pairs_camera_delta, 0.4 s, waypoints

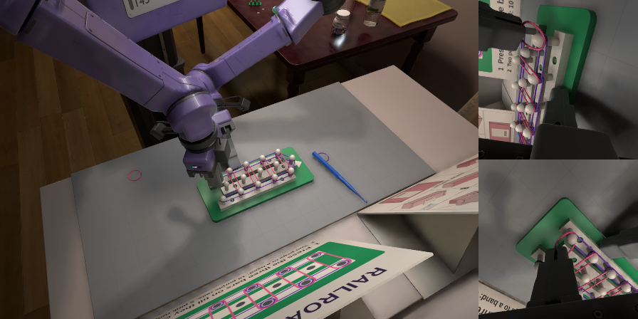R -51 42 646, 15 62 77, 16 -78 60, 2. L -13 12 724, 37 93 -2, -23 11 97, 0. Base. Camera 612, -1 -61 -79

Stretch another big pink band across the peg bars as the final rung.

R: position x=+29 y=+44 z=-32 rotation rx=-0.1 ry=+0.0 rz=+0.0 grip=+2 | L: position x=+0 y=+4 z=+6 rotation rx=+1.2 ry=-0.4 rz=+0.4 | base forward=+0 left=+0 turn_left=+0.0
